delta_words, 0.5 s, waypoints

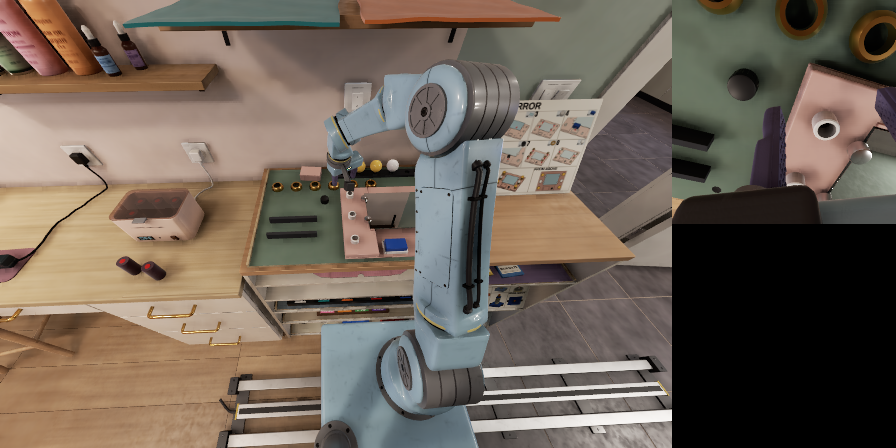R 1 487 560, -8 98 16, 85 -1 52, 59. Base. Camera 576, 0 79 62, 100 0 0

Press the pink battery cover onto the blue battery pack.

R left 54 down 2 away 62 ccw 39
